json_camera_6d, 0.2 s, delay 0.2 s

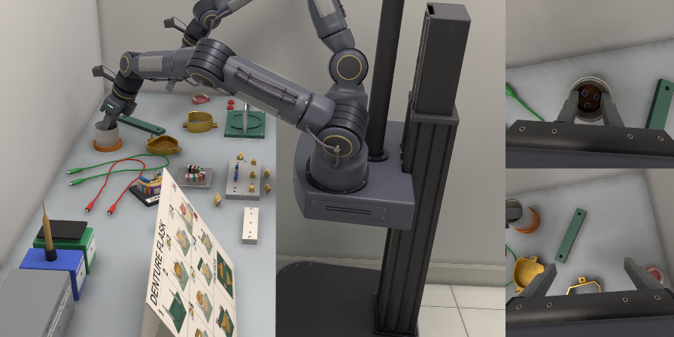R -233 -268 1932, -47 74 48, 12 -49 86, 109. L -409 -118 1820, -47 68 56, 31 -47 83, 35. Camera 1640, 3 -87 -50
{"right": {"position": [-0.233, -0.268, 1.932], "rotation": [-0.877, -0.460, -0.141, 0.118, -0.489, 0.864], "gripper": 0.109}, "left": {"position": [-0.409, -0.118, 1.820], "rotation": [-0.826, -0.563, -0.007, 0.311, -0.466, 0.829], "gripper": 0.035}}

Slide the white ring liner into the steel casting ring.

{"right": {"position": [-0.233, -0.268, 1.932], "rotation": [-0.877, -0.460, -0.141, 0.118, -0.490, 0.864], "gripper": 0.109}, "left": {"position": [-0.409, -0.113, 1.823], "rotation": [-0.826, -0.564, -0.009, 0.310, -0.466, 0.829], "gripper": 0.025}}
